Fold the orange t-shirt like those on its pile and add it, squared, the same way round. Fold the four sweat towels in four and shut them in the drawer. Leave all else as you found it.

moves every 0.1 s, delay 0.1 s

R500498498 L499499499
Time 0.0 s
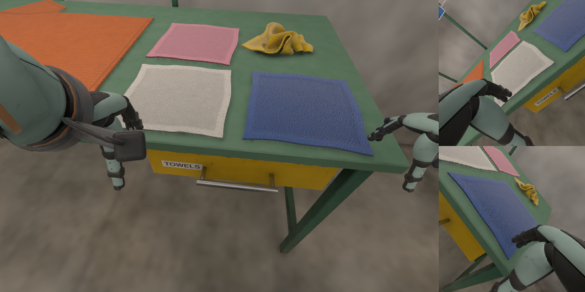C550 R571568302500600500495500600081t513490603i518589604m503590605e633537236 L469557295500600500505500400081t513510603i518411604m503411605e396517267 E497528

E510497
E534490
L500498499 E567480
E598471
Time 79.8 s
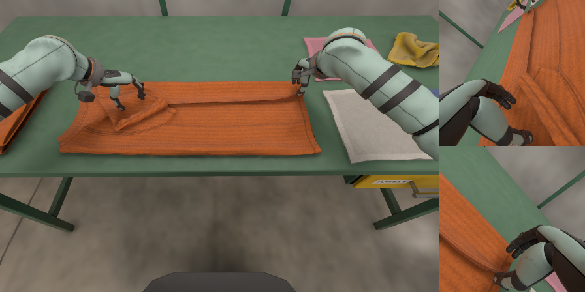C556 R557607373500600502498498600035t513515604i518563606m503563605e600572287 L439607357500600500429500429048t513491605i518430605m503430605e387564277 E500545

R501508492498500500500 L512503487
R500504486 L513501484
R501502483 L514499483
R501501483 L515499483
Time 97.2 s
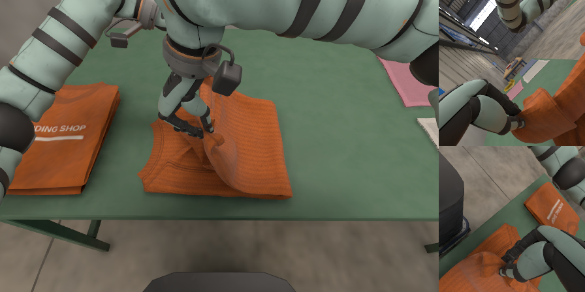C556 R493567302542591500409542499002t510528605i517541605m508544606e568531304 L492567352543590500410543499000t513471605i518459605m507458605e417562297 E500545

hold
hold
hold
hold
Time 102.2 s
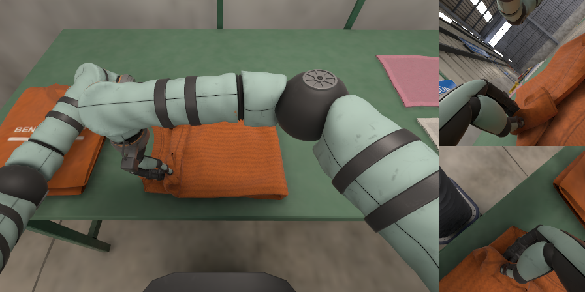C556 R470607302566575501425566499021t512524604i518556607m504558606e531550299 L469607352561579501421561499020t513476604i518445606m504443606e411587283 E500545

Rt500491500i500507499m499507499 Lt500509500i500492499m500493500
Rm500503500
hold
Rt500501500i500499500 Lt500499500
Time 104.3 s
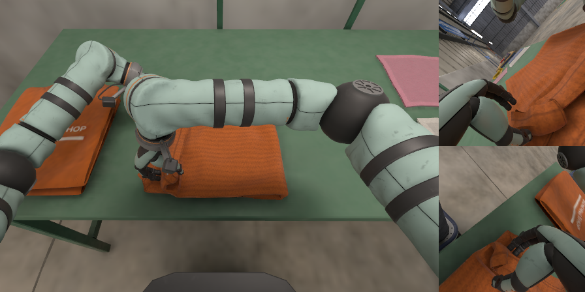C556 R472604302533594501406533499044t513511605i518567605m503568605e552560303 L471605352533595501405533499044t513489604i518432605m504432606e408579287 E500545

R506503499500500514500 L506501498500500514500
R506505499500500515500 L506503498500500515500
R504505499500500515500 L504504499500500515500
R497504499500500512500 L497503499500500512500
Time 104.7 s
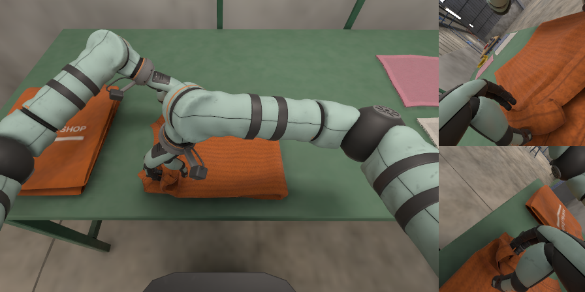C556 R473607302510599501401510499044t513511605i518567605m503567605e564571300 L472607352511599500401511499044t513489604i518432605m504432606e410574291 E500545

R488504499499500508500 L488502499500500509500
R482502498499500506500e489515495 L482501498500500506500
R480501499500500504500 L479500499500500504500
R479501499501500502500 L479500499e491495498
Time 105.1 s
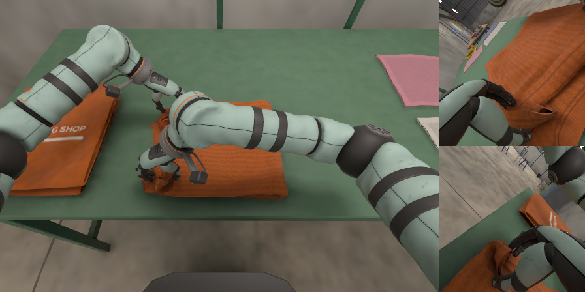C556 R466608301501600499400501499044t513511605i518567605m503567605e560577298 L465608352500600500400500499044t513489604i518432605m504432606e408571290 E500545

R479500499 L480500499
R480500498 L480500498
R480500498 L479500498
R480498499 L480499499
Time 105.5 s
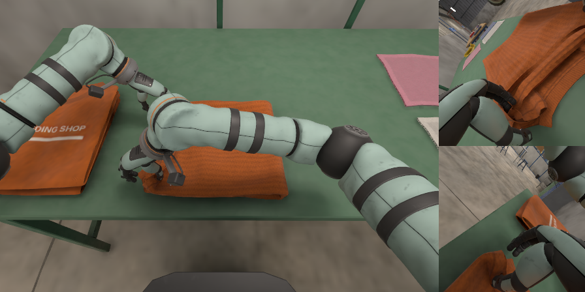C556 R456609301500600500400500499044t513511605i518567605m503567605e551576297 L455609351500600500400500499044t513489604i518432605m504432606e402570288 E500545

R481496499 L482496499
R485490499 L485490499
R491482499 L490483499
R497479499 L496480499
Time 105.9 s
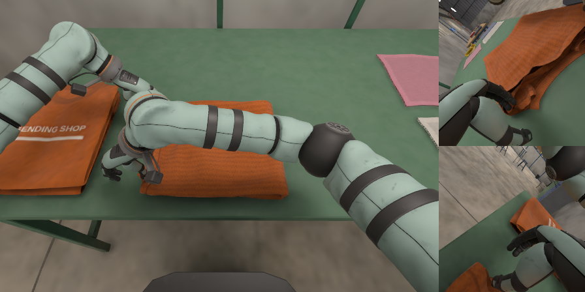C556 R449605301500600500400500499044t513511605i518567605m503567605e544573298 L449605351500600500400500499044t513489604i518432605m504432606e400568286 E500545

R501480499 L501480499
R503482499 L504482499
R505484499 L505483499
R506486499 L506486498
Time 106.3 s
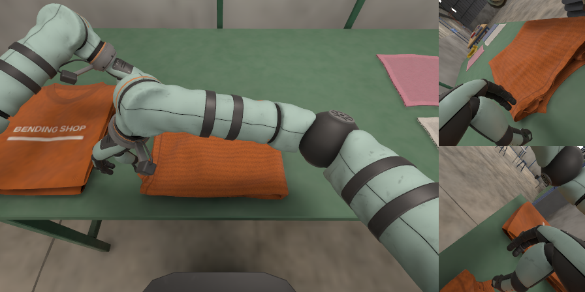C556 R450598301500600500400500499044t513511605i518567605m503567605e544568299 L449598352500600500400500499044t513489604i518432605m504432606e399564287 E500545

R506488499 L506488498
R507490499 L506489499
R506492499 L506492499
R504495499 L504495499
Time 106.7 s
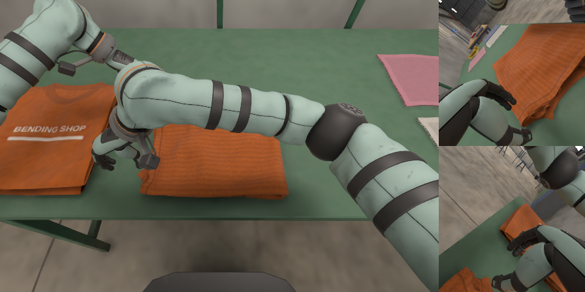C556 R452594301500600500400500499044t513511605i518567605m503567605e546566301 L452594352500600500400500499044t513489604i518432605m504432606e400562288 E500545

hold
hold
hold
B499502494
B498506483
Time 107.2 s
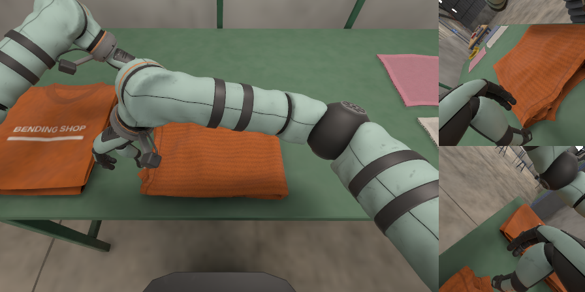C556 R452593301500600500400500499044t513511605i518567605m503567605e547566301 L452593352500600500400500499044t513489604i518432605m504432606e400562288 E500545

L501498498 B497511471
B495515461
B494519451
B493522442
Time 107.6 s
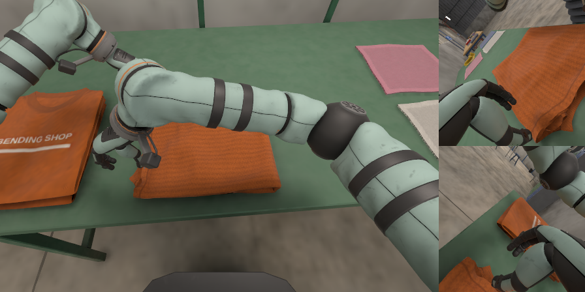C556 R452593301500600500400500499044t513511605i518567605m503567605e546566301 L452593351500600500400500499044t513489604i518432605m504432606e399562288 E500545

B493525435
B492527430
B492528426
B492528425
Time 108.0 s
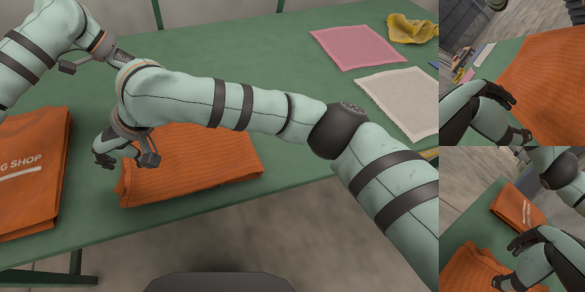C556 R452593301500600500400500499044t513511605i518567605m503567605e547566301 L452593352500600500400500499044t513489604i518432605m504432606e400562289 E500545

B492528425
B492527428
B493525433
B493523439
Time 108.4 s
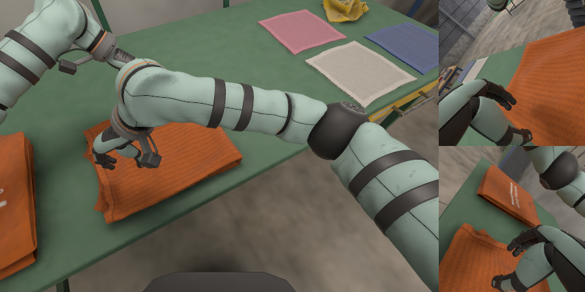C556 R452593301500600500400500499044t513511605i518567605m503567605e547566301 L452593352500600500400500499044t513489604i518432605m504432606e400562289 E500545

B494520446
B495517455
B496513466
B497508478
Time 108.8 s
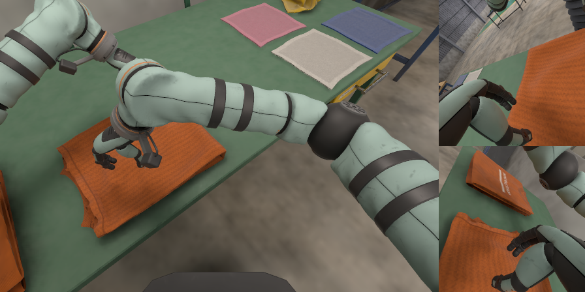C556 R453594301500600500400500499044t513511605i518567605m503567605e547566301 L452593352500600500400500499044t513489604i518432605m504432606e400562289 E500545

B498504490
hold
hold
hold
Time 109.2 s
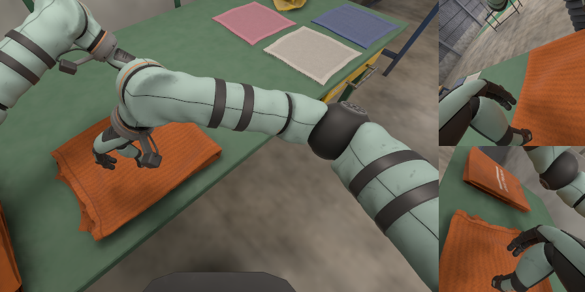C556 R453593301500600500400500499044t513511605i518567605m503567605e547566301 L452593352500600500400500499044t513489604i518432605m504432606e400562289 E500545

R504499500500503500500t500501500i500499500m500499500 L501498500500499500500t500499500i500501500m500502500
R508498501500507500500t500503500i500498500 L501498500500498500500t500497500i500502500
R511498502500510500500t501508499i500495499m500497499 L501498500500497500500t500492499i500505499m500503499
R512498502500512500500t500502500i500499500m500499500 L501498501500496500500t500498500i500501500m500501499
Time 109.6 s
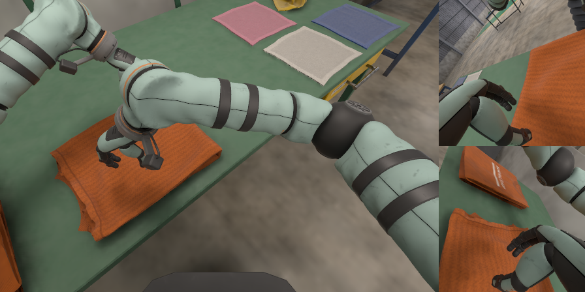C556 R455593302500600500400500509040t513513604i518565605m503566605e550565301 L452593352500600500400500496040t513486604i518434605m504434605e400562288 E500545

R514499503500514500500t500507499i500495499m500497499 L501499502500495500500t500494500i500504500m500503500
R516499504500516500500t500498500i500501500m500500501 L501499503500494500500t500503501i500499501m500500501
R517498505500517500500t500498500i500501500 L502499503501494500500
R517498505500517500500 L502499503501494500500m500499500
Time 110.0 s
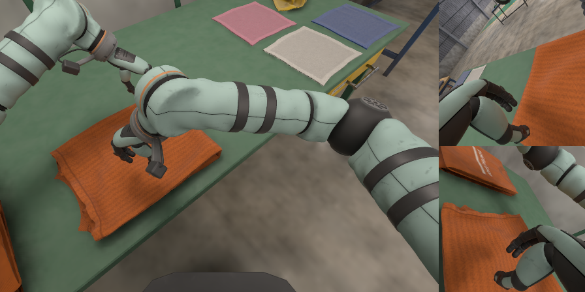C556 R462593304500600500405500532036t513516604i518564605m503565605e556564302 L452594354500600500401500488037t513485605i518435606m504435606e399562288 E500545

R517499504500518500500 L501499502500494500500
R516498504500518500500 L501499502500494500500
R516498505500518500500 L502499502500494500500
R515499505500518499500 L502499503500494500500
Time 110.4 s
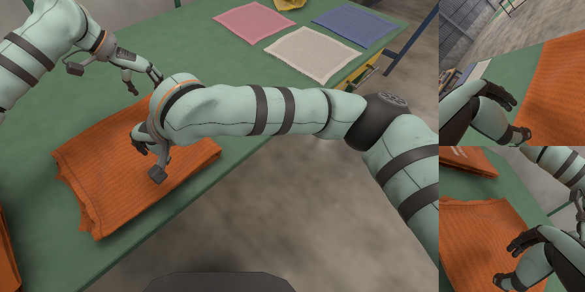C556 R469593307499600500418500557039t513514604i518565605m503566606e561562303 L452594355500600500402500478039t513487605i518435606m504435605e399562288 E500545

R514499505500518499500 L502499503500494500500
R513498505501518500500e503497500 L501499502500494501500
R513498505501518500500 L501499502501494500500
R513498505500518500500 L501499502501494500500
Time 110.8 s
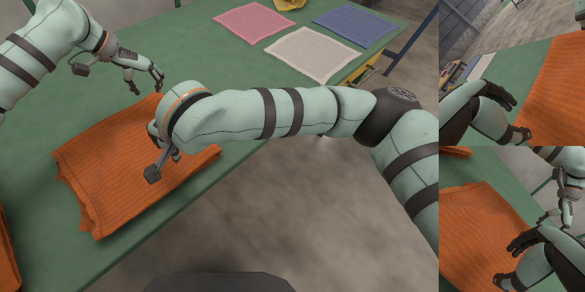C556 R474594310500600500437499578039t513514604i518565605m503565606e562560303 L452595357500600500405500469039t513487605i518435606m504435605e399562288 E500545

R511498505500518500500 L502499502500494500500
R510498506500518500500 L502499503500494500500
R510499506499518500500 L502499503500494500500
R509499506499518500500 L502499502500495501500
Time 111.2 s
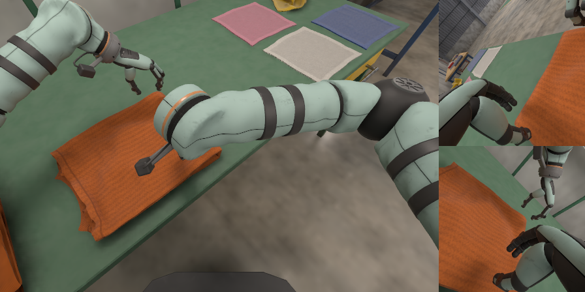C556 R479594313500600500461500592039t513514604i518565605m503565606e562556304 L453595359500600500408500460039t513487605i518435606m504435605e399562288 E500545

R508499506499518500500 L501499502500495501500
R508499506499518500500 L501500502500495501500
R508499506499518500500 L501500502500495501500
R508500506499518500500 L502500502499495501500
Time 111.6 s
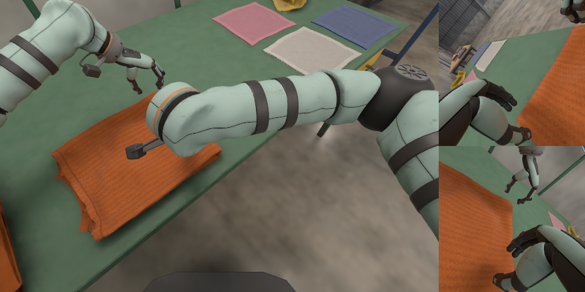C556 R482594316499600498488502599039t513514604i518565605m503565606e560551305 L453596360499600499411498454039t513487605i518435606m504435605e399562288 E500545

R508500506500518500500 L502500502499495501500
R508500506500518500500 L502499502500495501500
R507501506499518500500 L502499502500495501500
R507501506499518500500 L501500502500495501500
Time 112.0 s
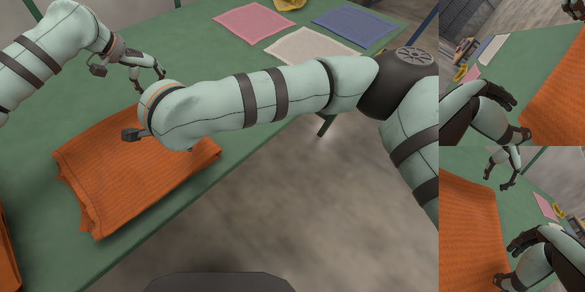C556 R485595319498600497516503599039t513514604i518565605m503565606e556545305 L453596362497600498415497447039t513487605i518435606m504435605e400562289 E500545

R507501506499518500500 L501500502500494501500
R507501505499518500500e492494500 L502500502500494501500
R507502504499518500500 L502500502499495501500
R506502505499518500500e491487499 L502501502499495501500
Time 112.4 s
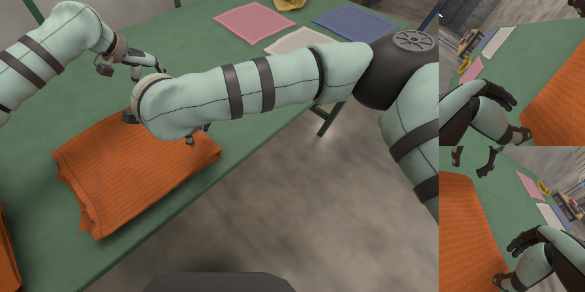C556 R488596322497600496543505590039t513514604i518565605m503565606e553540305 L454597363496600497420495440039t513487605i518435606m504435605e400561289 E500545

R506502504499517500500e486467495 L501501502500495501500
R506502503499516500500e481455491 L501500501500496501500
R505500503499514501500e480463490 L501499500500496501500
R504500503499512501500e481473490 L501500500500496501500
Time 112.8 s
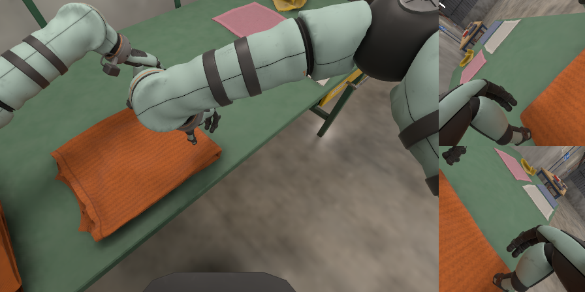C556 R490598324496600495564506577039t513514604i518565605m503565606e545524301 L454598364495600496425493434039t513487605i518435606m504435605e401561290 E500545

R504499503500510500500e484483492 L502499501500497500500
R503499502500508500500e487490494 L502500501500498500500
R502499501
R501498500500501500500
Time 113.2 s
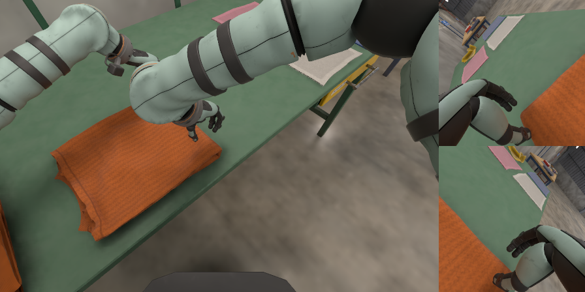C556 R491598326495600495573507568039t513514604i518565605m503565606e540518298 L454599365495600495427493432039t513487605i518435606m504435605e401561290 E500545

hold
R501499498
hold
R503500499500499500500 L504500499
R506502499499498501500 L507502499499500501500
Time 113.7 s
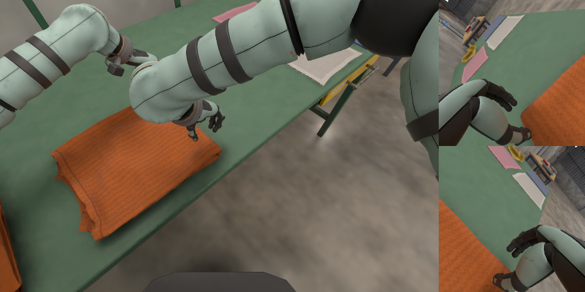C556 R491599326495600495572507569039t513514604i518565605m503565606e540518298 L454599365495600495427493432039t513487605i518435606m504435605e402561290 E500545

R508505499499497501500 L510505499499501501500
R509507500499497501500 L512507500499501501500
R508509499499497501500 L510508500499501502500
R506511499499496501500 L508510500
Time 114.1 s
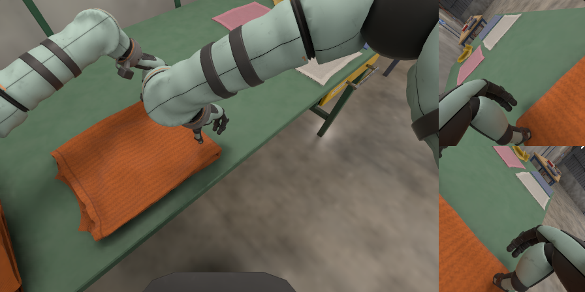C556 R494603326494600493569509572039t513514604i518565605m503565606e544520300 L458602365493600493426490433039t513487605i518435606m504435605e405562292 E500545

R504512500 L505512499500501501500
R502513499500499501500 L503513498
R501513499 L501513499
R501513499 L500513499
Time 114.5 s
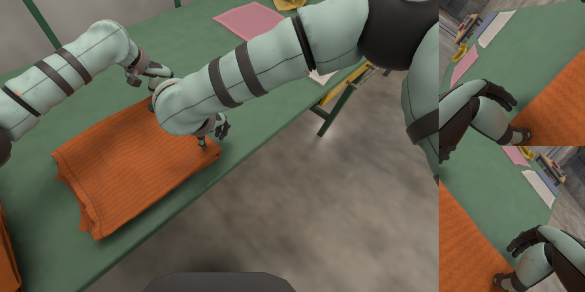C556 R495609326493599492567510574039t513514604i518565605m503565606e545525301 L460609366492599493426490434039t513487605i518435606m504435605e407566292 E500545

R501511499 L501510499
R501507499 L501506499
R501503499 L501503498
hold
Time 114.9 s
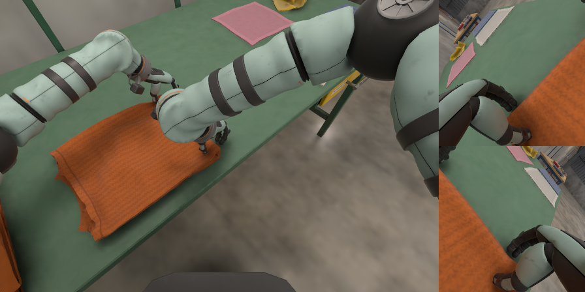C556 R495613326493599492567510573039t513514604i518565605m503565606e545527302 L460613366492599493426490434040t513487605i518435606m504435605e407568292 E500545

Lt500499500
hold
Lt500499499
R500499499t500505500i500496500m500494499 L500499499t500494500i500506500m500505500
R500499498 L499499498
R499499497i500496500 L499499498t500495500i500506500m500505500
Rt500504500i500496500m500495500 L499499498t500495500i500506500m500505500
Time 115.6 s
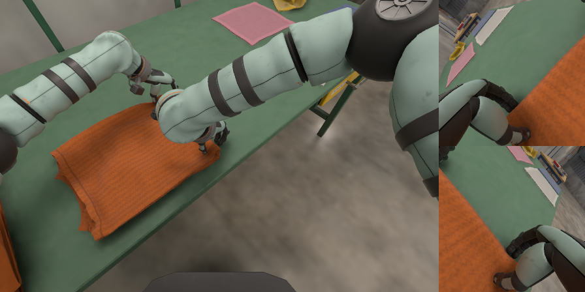C556 R494613326493599492567510573032t513516604i518562605m503561605e544527302 L459613365492599493426490434033t513484605i518439606m504439605e407568291 E500545

R500500498t500504500i500496500 Lt500495500i500506500m500505500
R499500498i500496500m500496500 L500499498t500495500i500507500m500505500
R499499498t500504500i500496500m500495500 L499499497t500494500i500507500m500505500
R499499498t500504500i500496500 L499500497t500493500i500507500m500505500
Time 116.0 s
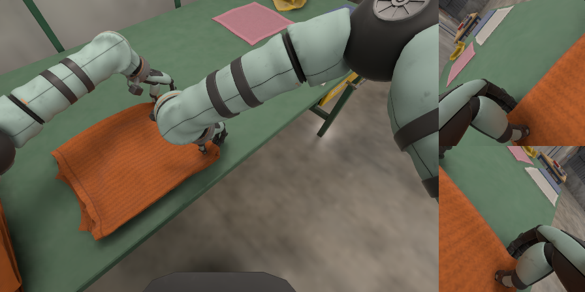C556 R494613325493599492567510573025t513519604i518558605m503556605e543527302 L459613365492599493426490434024t513482605i518446606m504444605e406568291 E500545

R499500498t500504500i500496500m500496500 Lt500493499i500508499m500505499
R499500498t500504500i500495500m500495500 L499500498t500492499i500508499m500506500
R499500497t500505500i500495500m500495500 L499500497t500496499i500508499m500505500
Rt500505500i500495500m500495500 L499500498i500507499m500505500
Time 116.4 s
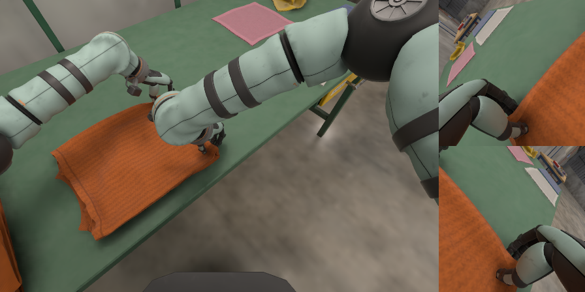C556 R493613325493599493567510573018t512522604i518554605m503551605e543527302 L458613364492599493426490434014t513478605i518453606m504450605e405568291 E500545

R499500498t500505500i500495500m500495500 L499500498i500507499m500506500
R499500498t500505500i500494500m500495500 L499500498i500507499m500506500
Rt500506500i500494500m500494500 L499500498i500506498m500506500
R500500498t501507499i500493499m500494499 Lm500506499
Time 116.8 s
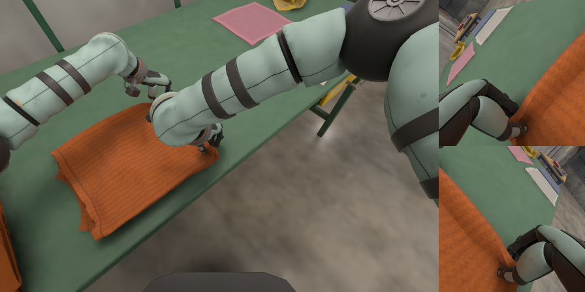C556 R492613324493599492567510573011t512525605i518550606m503547606e542527302 L457613364492599493426490434009t513478605i518457606m504456606e404568290 E500545

Rt501503499i500492499m500493499 Lt500496500i499501500m500502499
Ri500492499m500492499 Lt501484496i498507497m500504497
Rt501511497i499493497m501495497 Lt502473491i498515493m500507495
Rt502524493i498487494m501493495 Lt504467486i498520489m500511494
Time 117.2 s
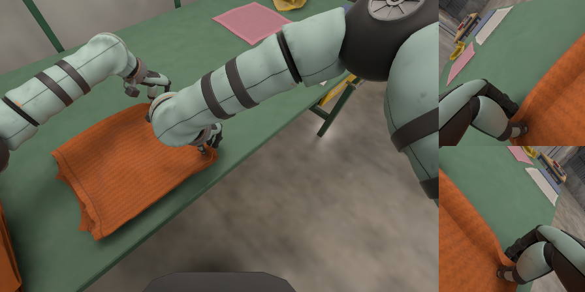C556 R492612324493599493567510573009t512523605i519545606m503543607e542527302 L457613364492599493426490434006t513477605i517459605m504458605e404568290 E500545

Rt504535486i498482490m501490493
Rt504536484i498482490m501489494
Rt504535484i498482490
Lt503470487i498520490
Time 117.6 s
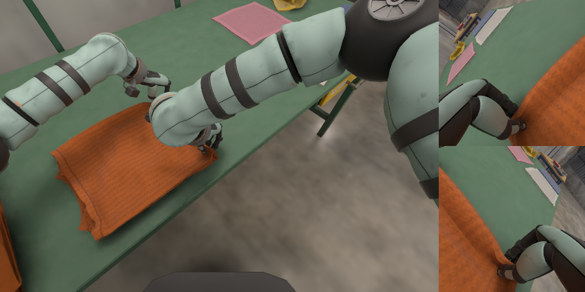C556 R492612324493599492567510573004t513527605i517543606m501543605e542527302 L457613364492599493426490434002t513474604i517459605m506460605e404568290 E500545

hold
R501497498 L500496498i498520489
R499492497501500499500t504534484 L499490497501500499500t503469486i497520489m498510495
R497485496502500498500 L497483496502500498500
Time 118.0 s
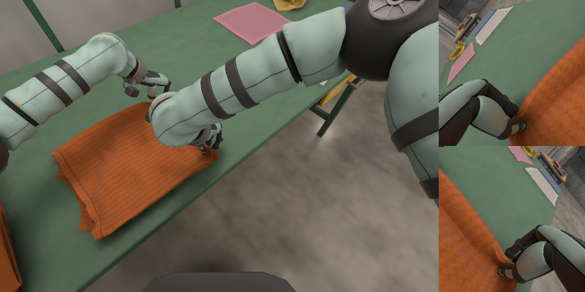C556 R492611324493599492567510573003t513527605i518543606m501543606e542526301 L457612363492599493426490434002t513474604i518460605m506460605e403567289 E500545

R496478494502500498500 L495478494502500498500m499511494
R495475493502499498500m503488494 L495474493502500498500t504468486m501511494
R495474493503498498500e491479491 L495473493502500497500
R494475493503499498500i497480490 L494475493502500497500i496521488m502511494
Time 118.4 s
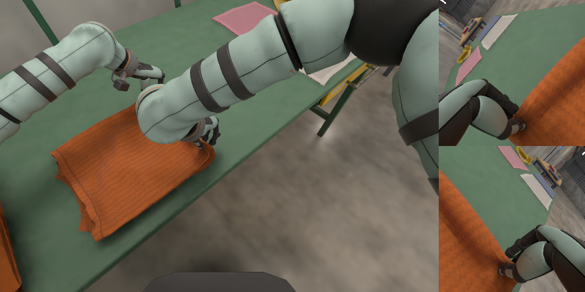C556 R490603321496600496567506574003t513528605i518543606m503544607e539517297 L455602361496600497426495433002t513474604i518460605m502461605e398563287 E500545

R493476492502499497500 L493475493502500498500
R494478493501498498500e491484490 L494478493501500498500t504467485
R495482494501499499500e490484489 L495482494501500498500
R497488496501499499500e492488491 L497487495m501512493
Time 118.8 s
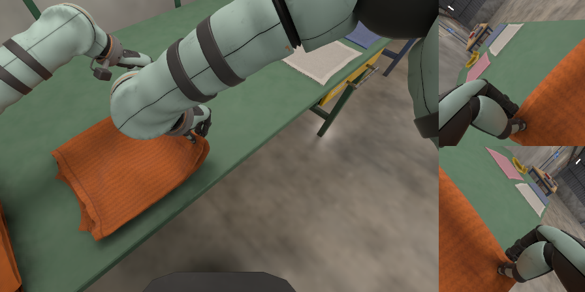C557 R487593319499600499565501576003t514528605i518543606m506544607e534508292 L452593358499600499426499433002t513474605i518460605m503460606e393559284 E500545

R499494497
hold
L501499500
hold
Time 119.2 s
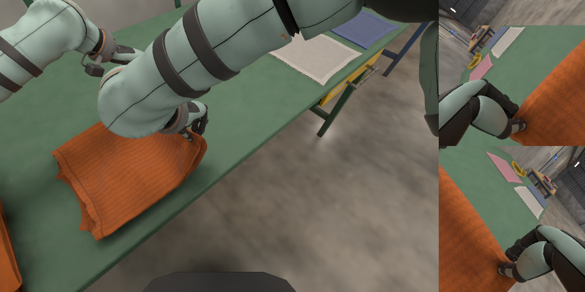C556 R486591318500600500564500576003t514528605i518543606m506544607e533507291 L451591358500600500426500433002t513474605i518460605m504461606e393559284 E500545

R501498499
hold
hold
hold
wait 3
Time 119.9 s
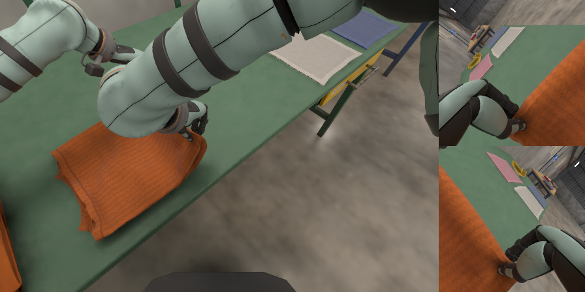C556 R486591318500600500565500576003t514528605i518543606m506544607e533507291 L451591358500600500426500433002t513474605i518460605m504461606e393559284 E500545

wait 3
R501497499501500500500e497498498 L501496499
R501491498e494487491 L501490498501500500500e502492499
R501482497e495481490 L501482498e504485498
R501476498e499480492 L501475497e506480498
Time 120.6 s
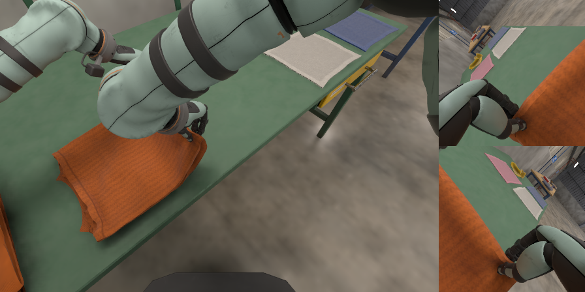C556 R486590320500600500565499576003t514528605i518543606m506544607e532504289 L451590360500600501426500433002t513474605i518460605m504461606e393558285 E500545

R502473498e501480494 L501471497e507478498
R502474499e501481495 L501474499e508478498
R501477500e500483495 L501477500e508479498
R501481500e499486497 L501481500e507482498
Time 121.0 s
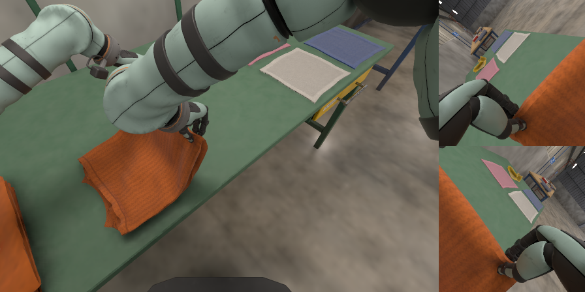C553 R486590326500600500565500576003t514528605i518543606m506544607e532506292 L451590365500600501425500433002t513474605i518460605m504461606e396559290 E500545

R501482499e500486497 L501482499e507483498
R501480499e500485497 L501480499e507482498
R501480499e499485497 L501480499e507482498
R501482499e499486497 L501482499e507483498
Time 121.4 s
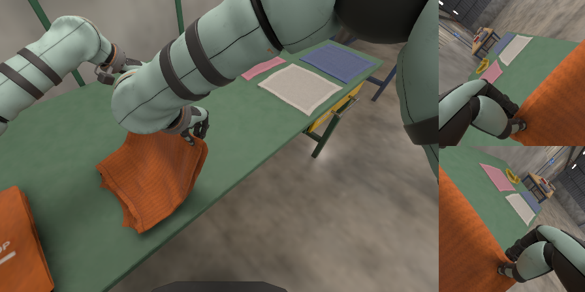C551 R486592330500600500565500576003t514528605i518543606m506544607e532508294 L451592370500600500425500433002t513474605i518460605m504461606e398561293 E500545

R501482499e499486498 L501482499e507483499
R502482499e500487498 L501482499e508483499
R502487499e499489499 L501487499e508486498
R501494500 L501495499
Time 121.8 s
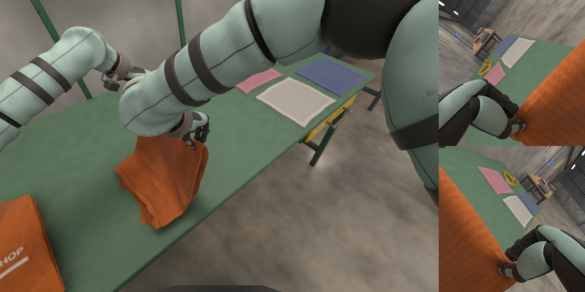C549 R486596335500600500565500576003t514528605i518543606m506544607e531511297 L451595374500600500425500433002t513474605i518460605m504461606e400563296 E500545

hold
hold
L501497500
hold
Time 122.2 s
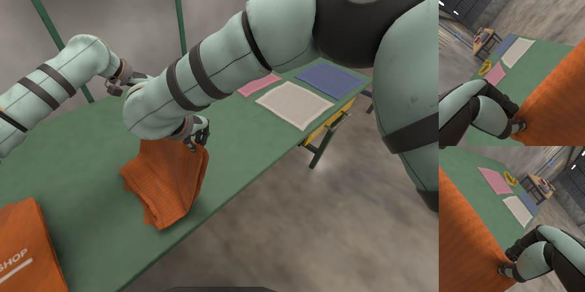C549 R486596335500600500565500576003t514528605i518543606m506544607e531512297 L451597375500600500425500433002t513474605i518460605m504461606e401564296 E500545

hold
hold
hold
hold
